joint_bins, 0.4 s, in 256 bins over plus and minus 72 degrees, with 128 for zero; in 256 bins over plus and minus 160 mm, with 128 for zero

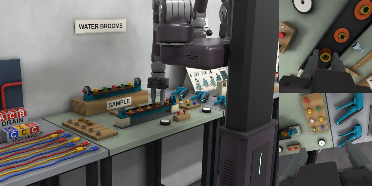R joints 28 29 16 111 0 24 -28, 377 -357 1076, 0 0 -100, 0 -100 0, 94. L joints -38 56 39 66 0 18 153, 383 -66 874, 1 -1 -100, 91 42 0, 34. Torso joints 882. Base. Camera -739 1107 1298, 71 -66 -23, -68 -73 0

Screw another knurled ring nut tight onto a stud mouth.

128 128 128 128 128 128 128 255 128 128 128 128 128 128 141 92 128 128 128 128
